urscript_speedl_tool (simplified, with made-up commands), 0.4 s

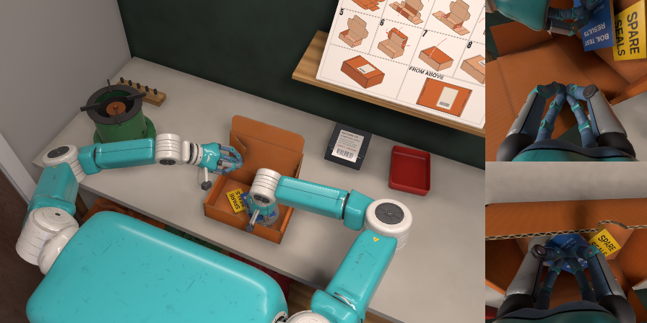R 62 1040 614, -3 96 27, -36 -26 89, 3, tips 0 -7 119, 7 0 120, 0 9 121, -8 0 120. L -3 944 710, 85 50 19, -31 74 -60, 3, tips 0 9 123, 9 0 123, 0 -8 123, -9 0 123. Base. Camera 1945, 1 80 60, 100 -1 0

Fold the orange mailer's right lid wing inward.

right: speedl(in_tool([0.000, 0.000, 0.000, 0.00, 0.00, 0.00]), a=5)
right: rq_move(244)
right: set_thumb([0.000, 0.000, 0.000])
right: set_index([0.000, 0.000, 0.000])
right: set_middle([0.000, 0.000, 0.000])
right: set_ring([0.000, 0.000, 0.000])
left: speedl(in_tool([-0.005, -0.041, 0.054, 0.18, -0.27, -0.07]), a=5)
left: rq_move(247)
left: set_thumb([0.000, 0.000, 0.000])
left: set_index([0.000, 0.000, 0.000])
left: set_middle([0.000, 0.000, 0.000])
left: set_ring([0.000, 0.000, 0.000])
set_base([0.000, 0.000, 0.000])
